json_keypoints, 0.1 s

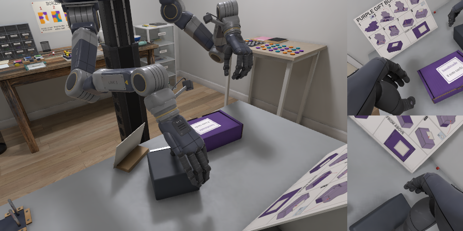R 683 -201 81, -3 0 -100, 99 12 -3, 96, tips 20 -17 121, 21 97 127, 4 100 125, -12 103 122, -28 103 103. L 514 139 198, -1 -23 -97, -99 15 -2, 30, tips 15 -25 125, 21 -70 125, 4 -70 126, -13 -70 122, -28 -71 109. Base. Camera 1013 -469 473, -71 50 -50, 59 80 -5
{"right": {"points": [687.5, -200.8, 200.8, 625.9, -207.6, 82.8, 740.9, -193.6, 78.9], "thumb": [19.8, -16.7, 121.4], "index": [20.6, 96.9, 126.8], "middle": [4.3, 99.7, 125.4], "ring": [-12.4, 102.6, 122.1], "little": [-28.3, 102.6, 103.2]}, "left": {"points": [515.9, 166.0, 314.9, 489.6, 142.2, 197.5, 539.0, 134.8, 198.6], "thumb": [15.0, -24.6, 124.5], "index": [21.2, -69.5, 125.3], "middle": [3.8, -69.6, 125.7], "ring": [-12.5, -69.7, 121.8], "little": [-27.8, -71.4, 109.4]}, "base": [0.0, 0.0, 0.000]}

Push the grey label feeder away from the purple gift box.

{"right": {"points": [689.0, -201.3, 198.5, 632.3, -207.7, 80.2, 738.3, -194.6, 76.9], "thumb": [11.9, -5.0, 124.7], "index": [21.2, 103.2, 125.1], "middle": [4.3, 103.5, 124.8], "ring": [-12.4, 104.2, 122.0], "little": [-27.3, 102.8, 103.1]}, "left": {"points": [518.1, 165.2, 314.2, 491.6, 141.6, 196.8, 541.2, 134.1, 197.9], "thumb": [14.9, -24.5, 124.8], "index": [21.2, -69.1, 125.5], "middle": [3.9, -69.4, 125.6], "ring": [-12.6, -70.3, 121.9], "little": [-27.9, -71.5, 109.4]}}
